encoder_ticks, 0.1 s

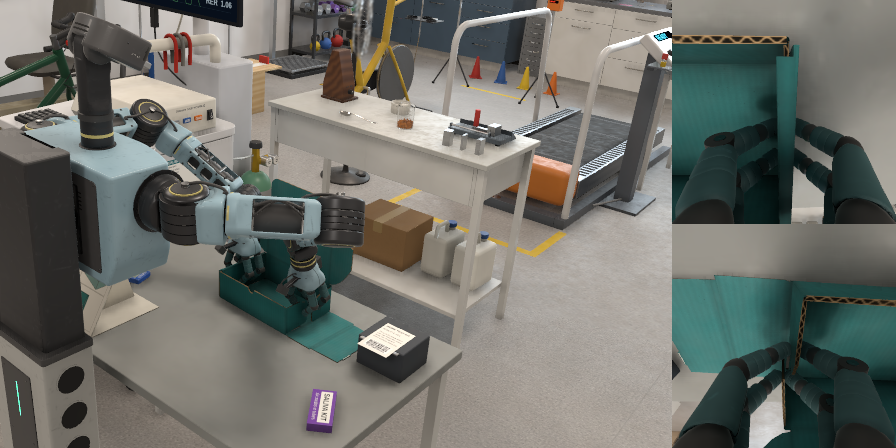R joints 93 53 -123 113 65 -56 -22, 457 -217 48, 24 0 -97, -3 100 0, 0, tips 18 1 128, 19 17 129, -19 7 131, -19 -9 131. L joints 93 7 -126 79 101 -56 -25, 471 23 27, 1 0 -100, 4 100 0, 3, tips 19 11 127, 19 -9 126, -19 -9 126, -19 10 127. Torso joints 687. Base. Camera -727 -1197 968, 72 56 -41, 64 -77 7
3111,2646,653,3333,2785,1411,1803,0,18,1,128,19,17,129,-19,7,131,-19,-9,131,3107,2131,617,2949,3193,1410,1766,3,19,11,127,19,-9,126,-19,-9,126,-19,10,127,687,0,0,2048

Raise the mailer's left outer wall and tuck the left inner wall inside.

3112,2644,652,3334,2784,1407,1805,12,18,-13,129,19,29,130,-19,19,131,-19,-20,131,3110,2136,618,2956,3193,1408,1766,0,19,-1,121,19,11,115,-19,12,114,-19,-12,114,687,0,0,2048
